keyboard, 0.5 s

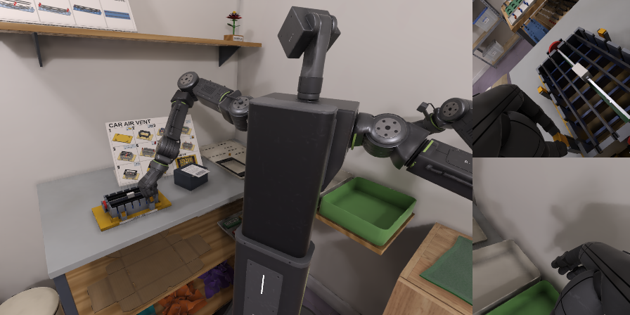R 577 271 801, -50 85 16, 33 2 94, 81, tips 13 -10 103, 18 89 104, 3 90 105, -11 90 102, -24 88 86. L -305 509 771, 9 100 4, 76 -10 65, 1, tips 12 -29 105, 13 -49 106, 6 -37 54, -8 -35 49, -18 -34 44. Base. Camera 578, 1 40 92, 100 -4 0

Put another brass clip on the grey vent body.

L> f3 s1 x1 thumb 2 0 0 ring -1 -1 -1
